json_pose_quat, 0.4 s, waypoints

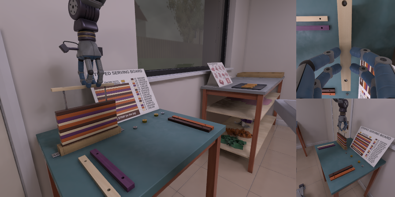R 840 -40 1071, 0 3 -100, 96 -29 -1, 16, tips 19 -16 146, 18 16 145, -18 16 145, -18 -16 146. Base. Camera 385 331 1132, 48 -85 -23, -87 -49 -4
{"arm": {"position": [0.840, -0.040, 1.071], "rotation": [0.013, -0.804, -0.595, -0.010], "gripper": 0.016, "thumb": [0.019, -0.016, 0.146], "index": [0.018, 0.016, 0.145], "middle": [-0.018, 0.016, 0.145], "ring": [-0.018, -0.016, 0.146]}, "base": [0.000, 0.000, 0.000]}

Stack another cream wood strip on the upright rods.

{"arm": {"position": [0.840, -0.040, 1.060], "rotation": [0.013, -0.804, -0.595, -0.013], "gripper": 0.001, "thumb": [0.019, 0.000, 0.138], "index": [0.018, -0.008, 0.135], "middle": [-0.018, -0.008, 0.135], "ring": [-0.018, 0.008, 0.134]}}
